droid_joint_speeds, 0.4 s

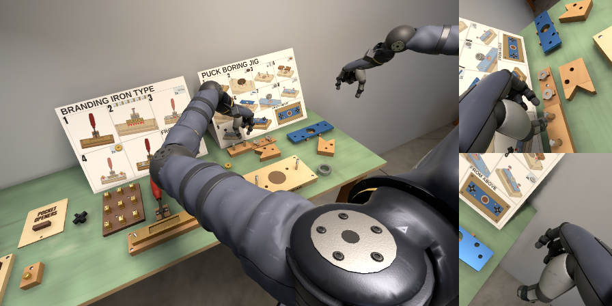R joints 105 79 -107 107 74 -55 31, 537 -400 1032, 0 0 -100, 100 5 0, 47, tips 15 5 124, 15 89 126, 6 44 74, -10 40 66, -22 39 60. L joints 76 19 -76 63 100 -65 -48, 618 16 956, 0 1 -100, -9 100 1, 11, tips 15 -28 124, 16 -65 125, 6 -43 74, -10 -40 66, -21 -39 59. Torso joints 724. Base. Camera 45 340 1454, 68 -30 -67, -48 -88 -9

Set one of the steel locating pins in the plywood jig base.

[0.00, 0.00, 0.00, 0.00, 0.00, 0.00, 0.00, 0.52, 0.000, 0.000, 0.000, 0.000, 0.000, 0.000, 0.000, 0.000, 0.000, 0.000, 0.000, 0.000, 0.000, 0.000, 0.000, -0.09, -0.02, 0.00, -0.05, -0.03, 0.06, -0.07, 0.94, 0.000, -0.010, 0.000, 0.000, 0.008, 0.000, 0.000, 0.000, 0.000, 0.000, 0.000, 0.000, 0.000, 0.000, 0.000, 0.000, 0.000, 0.000, 0.000]
